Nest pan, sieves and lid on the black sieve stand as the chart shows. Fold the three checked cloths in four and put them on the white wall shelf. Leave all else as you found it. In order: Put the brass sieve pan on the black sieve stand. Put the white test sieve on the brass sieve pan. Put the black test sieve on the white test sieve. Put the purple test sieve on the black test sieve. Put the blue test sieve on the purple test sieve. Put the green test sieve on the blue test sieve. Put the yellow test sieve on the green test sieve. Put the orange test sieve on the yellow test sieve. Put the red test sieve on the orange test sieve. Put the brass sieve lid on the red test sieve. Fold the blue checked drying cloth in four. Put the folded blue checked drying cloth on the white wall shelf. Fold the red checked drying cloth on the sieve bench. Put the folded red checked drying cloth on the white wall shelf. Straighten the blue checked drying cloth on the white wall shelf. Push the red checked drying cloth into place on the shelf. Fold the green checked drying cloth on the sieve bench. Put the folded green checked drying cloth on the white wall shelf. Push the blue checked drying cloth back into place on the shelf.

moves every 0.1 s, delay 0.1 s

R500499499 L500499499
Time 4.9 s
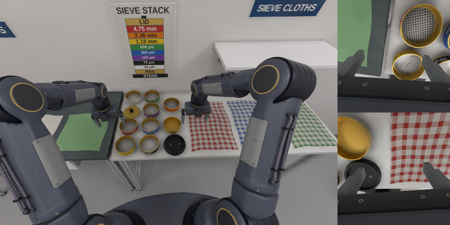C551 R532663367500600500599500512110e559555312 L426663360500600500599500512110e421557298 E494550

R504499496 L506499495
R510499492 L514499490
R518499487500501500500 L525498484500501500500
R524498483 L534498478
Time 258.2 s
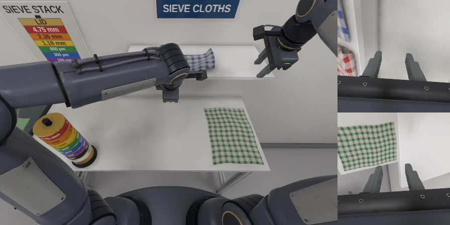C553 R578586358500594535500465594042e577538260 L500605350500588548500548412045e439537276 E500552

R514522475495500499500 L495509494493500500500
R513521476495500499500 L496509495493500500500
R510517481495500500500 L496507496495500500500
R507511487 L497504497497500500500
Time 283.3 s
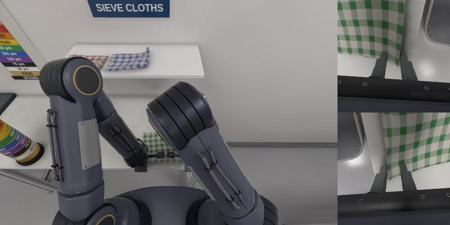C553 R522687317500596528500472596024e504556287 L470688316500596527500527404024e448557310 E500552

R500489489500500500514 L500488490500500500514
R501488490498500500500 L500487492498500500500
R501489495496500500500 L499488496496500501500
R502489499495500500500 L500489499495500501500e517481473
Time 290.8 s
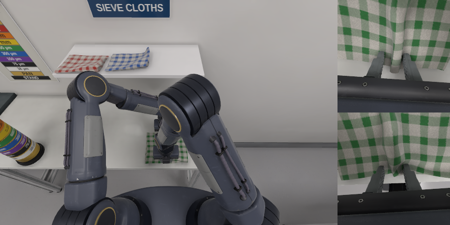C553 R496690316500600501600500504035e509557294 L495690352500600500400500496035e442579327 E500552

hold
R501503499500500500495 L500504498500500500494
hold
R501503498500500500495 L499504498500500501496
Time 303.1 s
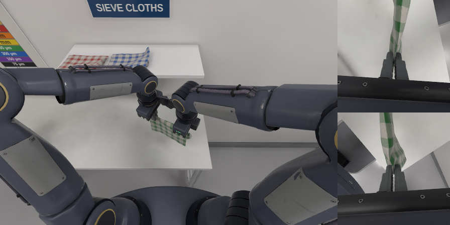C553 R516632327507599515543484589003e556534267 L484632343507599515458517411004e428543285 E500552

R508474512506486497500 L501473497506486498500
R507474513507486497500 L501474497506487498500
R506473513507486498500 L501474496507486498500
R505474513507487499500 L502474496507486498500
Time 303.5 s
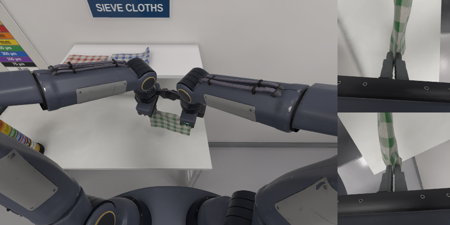C553 R519621333506596526522474594003e563534263 L484621341506596526478527406003e427539275 E500552

R506474513507486499500 L502473496507486499500
R505473515507486499500 L502473497506486500500
R504473514507487499500 L503474499507487500500
R504470514509492499500 L504470504509492499500
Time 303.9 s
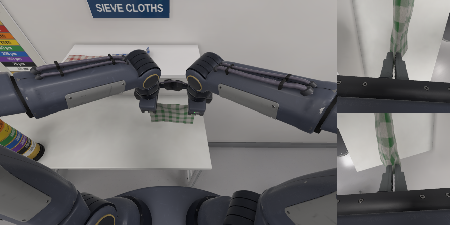C553 R521611339501594535505465594003e567535260 L485611341501594535495535406003e427538271 E500552

R504467513511497500500 L504466508510497499500
R503465512512499500500 L503465511511499500500
R503464513512500500500 L503465513512500501500
R503464514512500500500 L503464515512500500500
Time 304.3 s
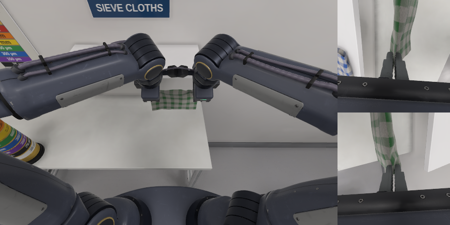C553 R523596345499587550500450587003e572536256 L487596345500587549500549413003e427537267 E500552

R503465514511500500500 L503464515512500500500
R503464515512500500500 L503463515512500500500
R503464516512500499500 L504464515513500500500
R503467519512500499500 L503468518513500500500
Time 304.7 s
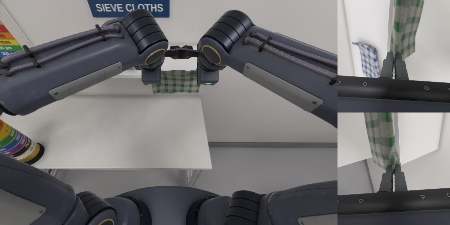C553 R524580352499577564500436577003e575536255 L488580352500577564500564423003e427537266 E500552

R503470523513500500500 L502471523512500500500
R502478529510500500500 L502478529510500500500
R501486533507500500500 L502486533507500500500
R501494535505500500500 L500493535505500500500
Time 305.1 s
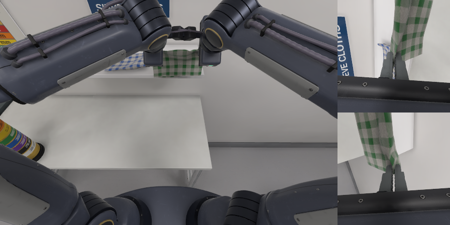C553 R525569366500566575500425566003e570535258 L489569366499566575500575434003e430537271 E500552

R501498535504500500500e478497516 L499498535504500500500
R500500534504500500500 L500500535504500500500
R499499534504500500500 L499500534504500500500
R500500535504500500500 L500500535504500500500
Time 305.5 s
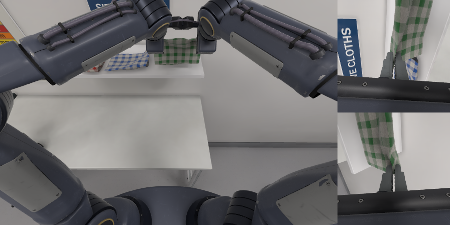C553 R525569380500562578500422562003e563535263 L489569380499562578500578438003e434538278 E500552

R499501535504500500500 L500501535504500500500
R500501535504500500500 L500501535503500500500e508511526
R500500535503500500500 L499500535503500500500
R500500535503500500500 L499500536504500500500
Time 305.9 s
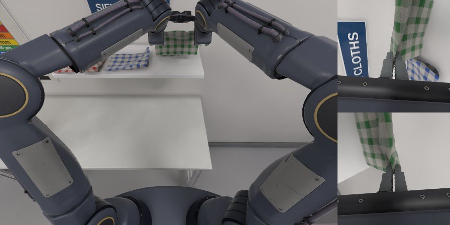C553 R525569396500559581500419559003e556536274 L489569396499559581500581441003e438542288 E500552

R500500535504500500500 L500500535504500500500
R500500535504500500500 L500500534504500500500
R500500533504500500500 L500500533504500500500
R500500527 L500500527
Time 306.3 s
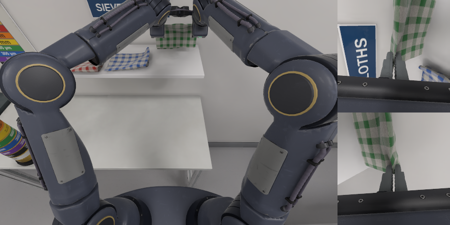C553 R525570412500555583500417555003e550540286 L489570412499555583500583445003e443548299 E500552

R500500518502500500500 L500500518502500500500
R500499507 L500499508
R500498500
R499498498501500500500 L500499498501500500500
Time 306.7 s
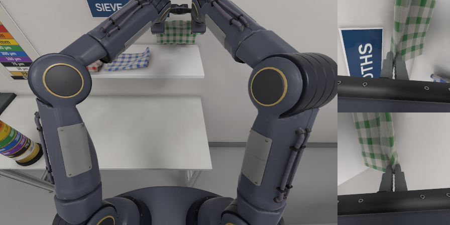C553 R525570419500553585500415553003e548544293 L489570419499553585500585447003e446552304 E500552

hold
R500500499
hold
hold
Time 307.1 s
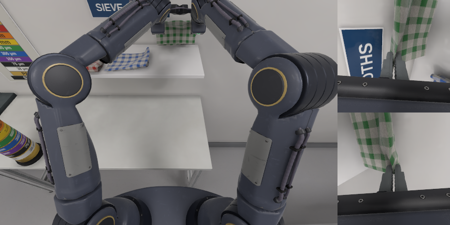C553 R525570419500553585500415553003e547544294 L489570419499553585500585447003e446552304 E500552

hold
hold
hold
hold
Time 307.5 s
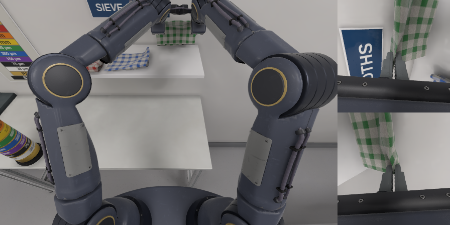C553 R525570419500553585500415553003e547544294 L489570419499553585500585447003e446552304 E500552

hold
hold
hold
hold
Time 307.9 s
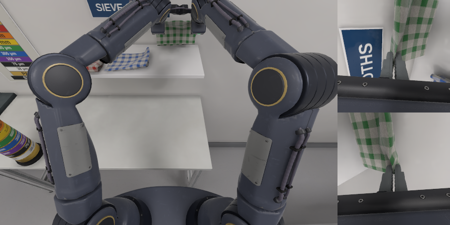C553 R525570419500553585500415553003e547544294 L489570419499553585500585447003e446552304 E500552

hold
hold
hold
hold
R500503496 L499502496
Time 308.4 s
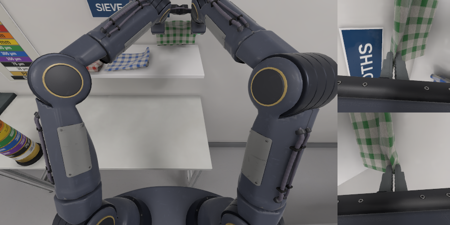C553 R525570419500553585500415553003e547544294 L489570419499553585500585447003e446552304 E500552

R500507493501500500500 L499507493501500500500
R500509490 L499510490
R500511488501500500500 L500511488501500500500
R500513486502500500500 L500512486502500500500
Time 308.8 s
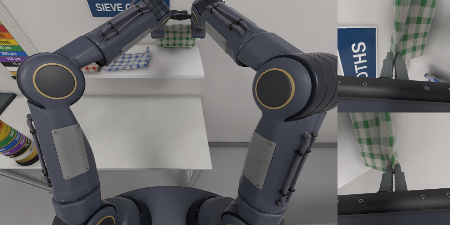C553 R525574416500552585500415552003e548543291 L489574416499552585500585448003e445550302 E500552

R500513486502500500500 L500512486
R500511485502500500500 L500512485502500500500
R500510485502500500500 L500511485502500500500
R500510484502500500500 L500510484502500500500
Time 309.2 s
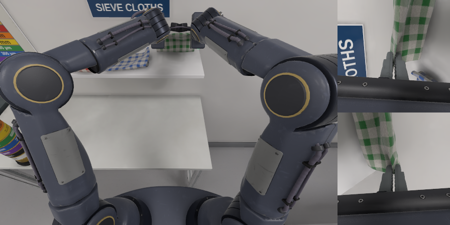C553 R525580409500549587500413549003e548539284 L489580409499549587500587451003e442546296 E500552

R500511484502500500500 L500510484502500500500
R500511485502500500500 L500510484502500500500
R500510485502500500500 L500511485502500500500
R500510484503500500500 L500510485503500500500
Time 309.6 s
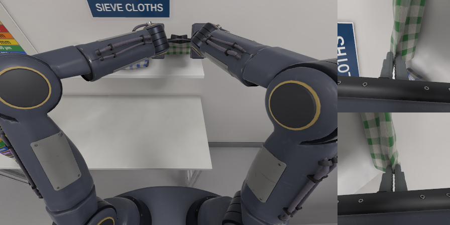C553 R525585404499547588500412547003e546537279 L489584404499547588500588453003e441544292 E500552

R500510484503500500500 L500510484
R499510484502500499500 L500509484502500500500
R499511485502500499500 L500510484503500500500
R500511484503500500500 L500510484503500500500
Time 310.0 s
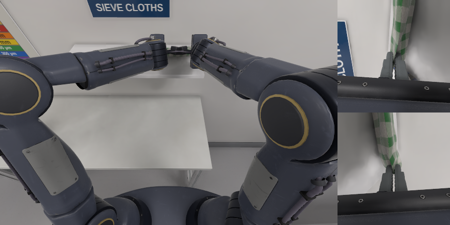C553 R525589398500544590500410544003e540536273 L489589397499544590500590456003e440542288 E500552

R500510484 L500510484502500500500
R500509484502500500500 L500510484502500500500
R501510485503501500500 L501509485502500500500
R500507487 L500507488502500500500
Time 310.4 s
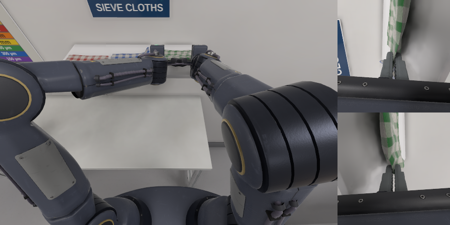C553 R525594391499541591500409541003e527537267 L489594391499541591500591459003e439540285 E500552

R500504491 L499505491
R501502496501500500500 L501503495501500500500
hold
L500499499
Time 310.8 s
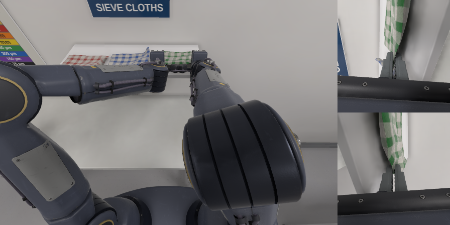C553 R525596388500539592500408539003e516540263 L489596388500539592500592461003e439540284 E500552

hold
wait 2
R501499498
R501498498
hold
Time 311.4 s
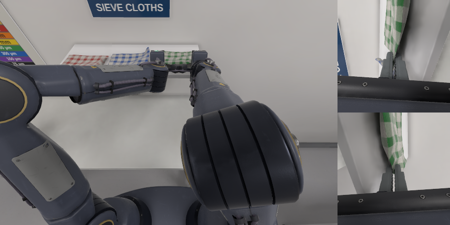C553 R525596388500539592500408539003e516541263 L489596388500539592500592461003e439540284 E500552

hold
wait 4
R500499499500500500512 L500499499500500500512
hold
hold
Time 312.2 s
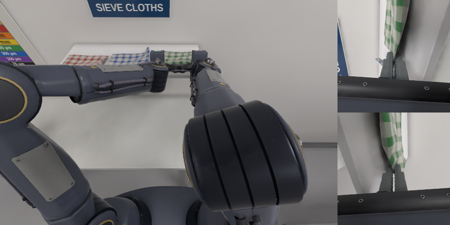C553 R525596388500539592500408539003e517540263 L489596388500539592500592461003e439540284 E500552

hold
hold
hold
R501500499
hold
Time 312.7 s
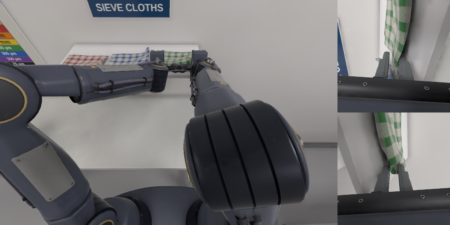C553 R525596388500539592500408539015e517540263 L489596388500539592500592461015e439540284 E500552

hold
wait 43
R500496492500500500505 L500497493500500500504
R500493485500500500510 L500494486500500500509
R500490477497499500500 L501491479499500500500
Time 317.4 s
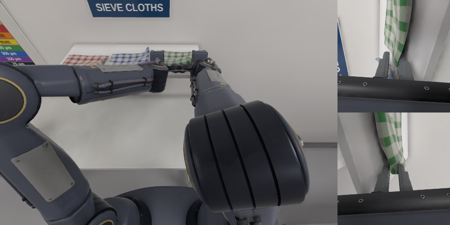C553 R526596387500539592500408539015e517540262 L489596387500539592500592461015e439540283 E500552

R501489473493500500513 L501490476497500500504
R503490475491500500500e576484489 L501490477495500500500
R505490480489500500500e571493497 L498490479494500500500
R507490484486500500500 L494491483491500500500
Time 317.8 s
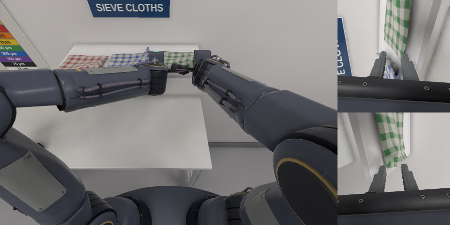C553 R526591377499547588500412547028e540533255 L489592378500543590500590457028e435538277 E500552

R508490486485500500503 L493492486488500500503
R509491487485500500500 L492492488487500500500
R509491486484500500500 L491491488486500500500
R509492486484500500500 L491491487486500500500
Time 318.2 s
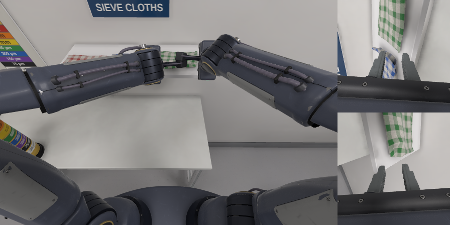C553 R529587371500564576500424564031e561533256 L486588372500557582500582443031e431537271 E500552

R510495486485500500511 L491492488487500500500
R514499485485500500500 L489493488487500500500
R517502484484500500509 L485494488486500500503
R518506483485500499500 L482496488487500500500
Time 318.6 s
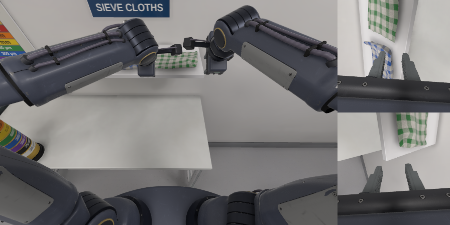C553 R534585365499581559500441581042e564534258 L482585367500573569500569427031e429537269 E500552

R519508482485500499510 L478498489487500500500
R520507482485500500500 L477500489486500500500
R519507483485500500504 L477500490487499500500
R515506487488500500500 L482499492490499500500
